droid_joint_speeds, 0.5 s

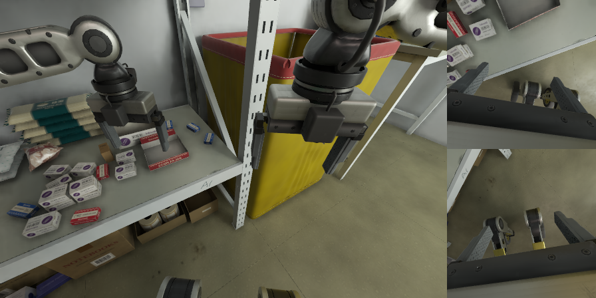R joints 110 34 -83 117 -67 98 -94, 330 -88 728, 0 0 -100, 0 -100 0, 110. L joints 105 55 -92 108 101 -97 54, 415 233 676, 0 0 -100, 0 -100 0, 110. Torso joints 46. Base. Head 5 41. Camera 124 8 928, 75 7 -65, 9 -100 0

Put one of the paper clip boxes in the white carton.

[0.00, 0.00, 0.00, 0.00, 0.00, 0.00, 0.00, 0.00, 0.00, 0.00, 0.00, 0.00, 0.00, 0.00, 0.00, 0.00, 0.000, 0.118, 0.000, -0.003, 0.00, 0.00]
